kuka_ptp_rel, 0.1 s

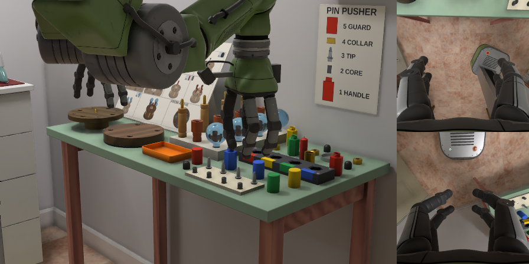R joints -37 -41 82 67 128 137 75, 340 -6 189, 0 0 -100, 0 100 0, 37, tips 18 -27 147, 18 26 147, -18 26 147, -18 -26 147. L joints 69 -37 70 79 59 -147 101, 193 489 192, 0 1 -100, 34 -94 -1, 126, tips 18 74 147, 18 -74 147, -18 -74 147, -18 74 147. Torso joints 827. Base. Camera -78 -819 448, 36 90 -25, 93 -37 0

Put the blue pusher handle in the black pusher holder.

R: PTP_REL {A1 0.03, A2 -0.19, A3 0.03, A4 0.19, A5 0.02, A6 -0.01, A7 -0.02}
R: GRIP(37.0)
L: PTP_REL {A1 0.04, A2 -0.17, A3 0.07, A4 0.16, A5 0.04, A6 -0.04, A7 -0.01}
SET_base({forward 9.1, left 15.5, turn_left 0.37})
